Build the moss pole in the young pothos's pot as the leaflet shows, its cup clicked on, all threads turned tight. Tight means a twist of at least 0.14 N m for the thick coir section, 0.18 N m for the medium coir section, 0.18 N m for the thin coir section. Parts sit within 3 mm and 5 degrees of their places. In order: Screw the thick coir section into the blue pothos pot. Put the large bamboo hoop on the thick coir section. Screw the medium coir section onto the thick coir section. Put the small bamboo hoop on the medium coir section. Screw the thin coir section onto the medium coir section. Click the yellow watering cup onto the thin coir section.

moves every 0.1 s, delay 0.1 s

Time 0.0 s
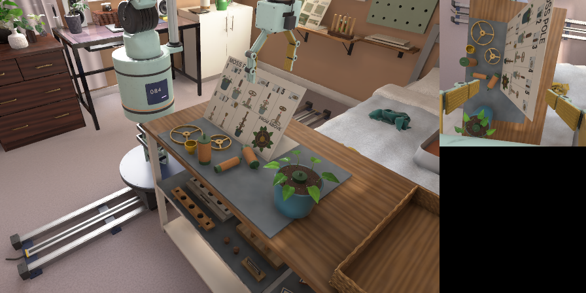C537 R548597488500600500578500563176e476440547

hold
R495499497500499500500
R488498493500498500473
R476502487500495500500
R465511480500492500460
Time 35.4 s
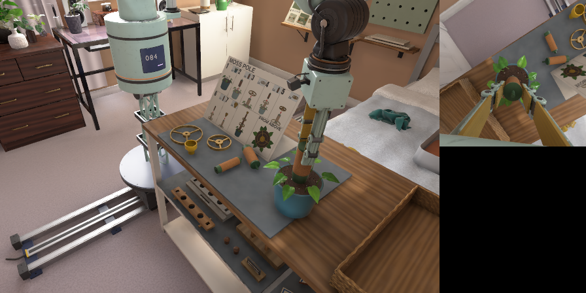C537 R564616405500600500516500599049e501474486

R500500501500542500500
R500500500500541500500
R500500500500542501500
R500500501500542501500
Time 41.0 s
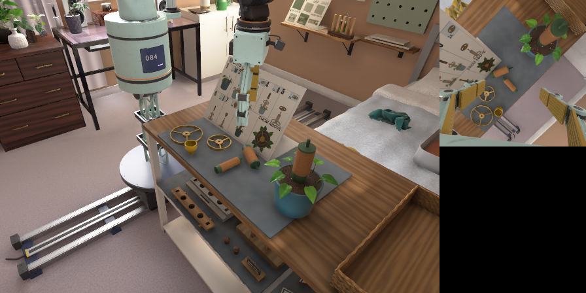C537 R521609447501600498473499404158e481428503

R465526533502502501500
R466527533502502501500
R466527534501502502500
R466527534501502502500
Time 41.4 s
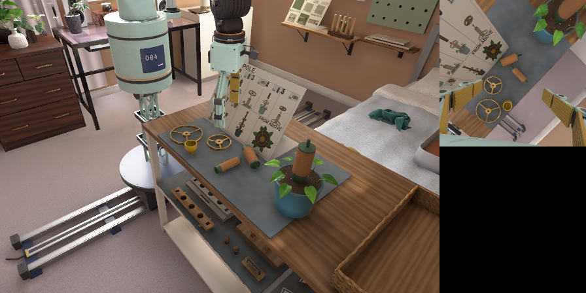C537 R507621461501600499471499404164e479429502

R466527533501502501500
R465527532
R465528533501501501500
R466529534501502501500
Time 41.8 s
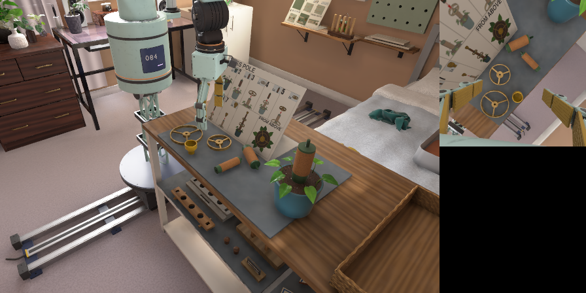C537 R492632475501600499468499405164e478433497

R467529533501502501500
R467529532
R466529532501502501500
R468529530
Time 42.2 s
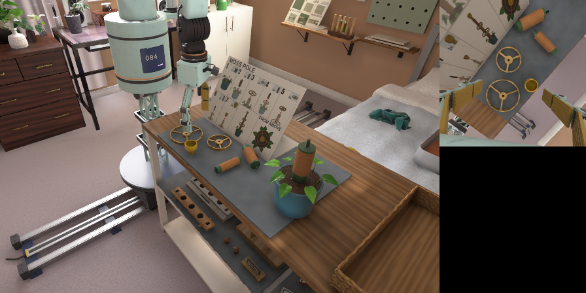C537 R478645489500600499466500406164e478442489

R473527526
R480522519501501501500
R487516512
R494509506
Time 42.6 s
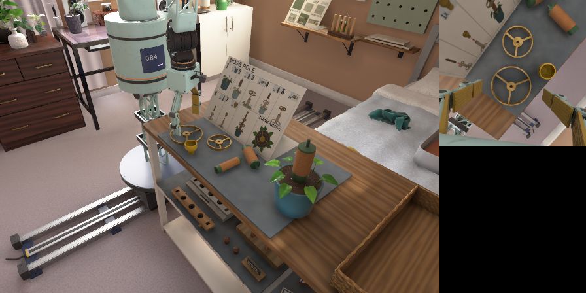C537 R470655498500600500465500406164e478453482

R498504503
hold
hold
R500508500
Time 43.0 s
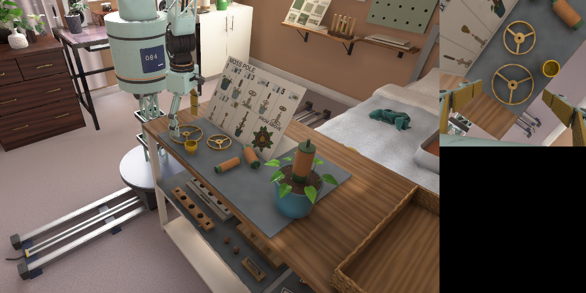C537 R469656498500600500465500406164e479455482

R500516501
R500523501
R500523500
R500518500
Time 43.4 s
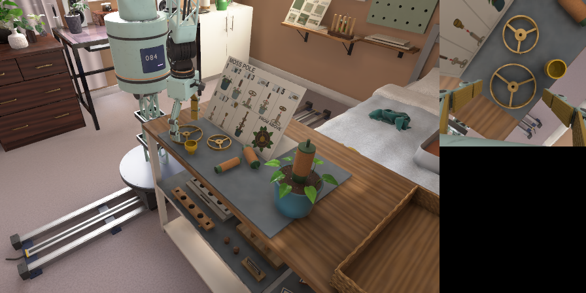C537 R469664499499600500465500406164e481464478

R500511500
R500504500
hold
hold
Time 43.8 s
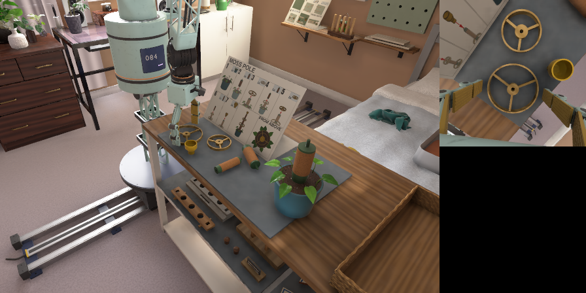C537 R469667498500600500465500406164e482467476

R500500501500500500467
hold
R500500500
hold
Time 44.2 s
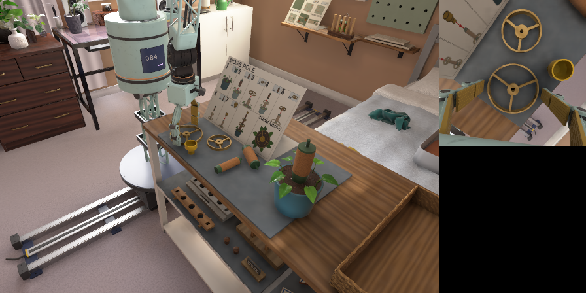C537 R469667499500600500465500406144e482467476

hold
hold
hold
R500500500500500500492
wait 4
R500491500
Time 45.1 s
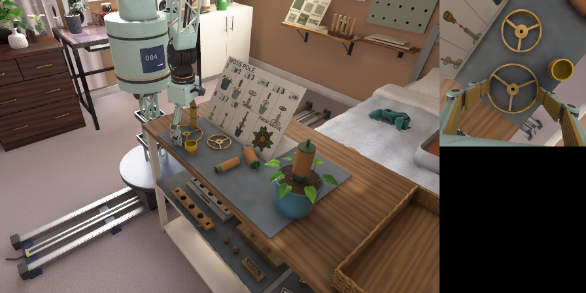C537 R469667499500600500465500406138e482467476

R501480499500499500500
R503465498500497500500
R506456494500494500500
R511452489501493500500
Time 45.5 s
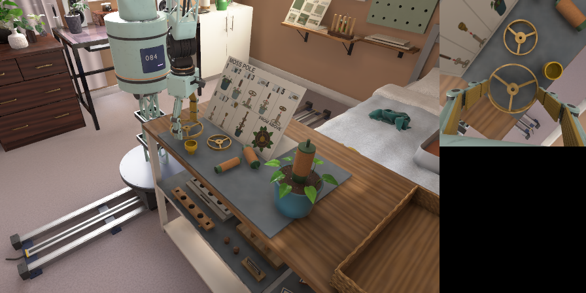C537 R470654497500600499469499405138e479452483

R516453484501492500500
R521457479501491501500
R524460476501491501500
R528464474500490500500
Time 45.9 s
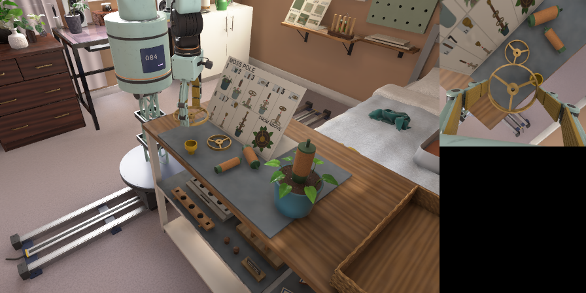C537 R478635489500600500481500402138e475433495

R530467471500490500500
R532470469500489500500
R533472468500489500500
R534475467499489499500
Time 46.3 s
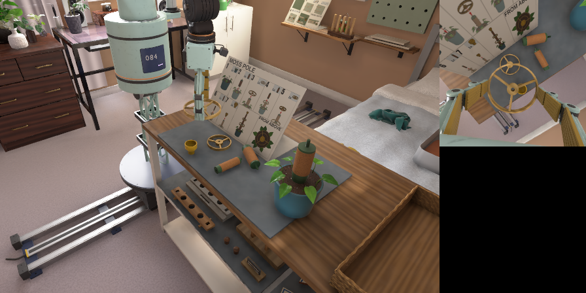C537 R491622477499600501497501400138e474424504

R535477466499488499500
R535479466499488499500
R536481466499488499500
R535482466499488499500
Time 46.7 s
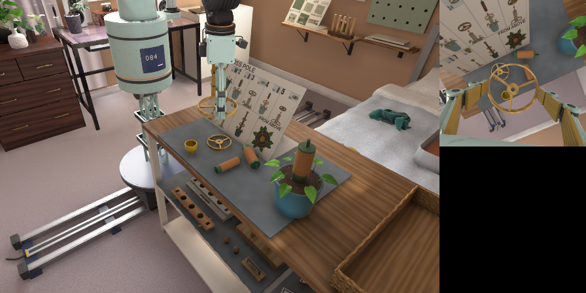C537 R506612462499600501515501401138e476423506

R536484465499488499500
R536485465499488499500
R537485464499489498500
R537485464498489498500
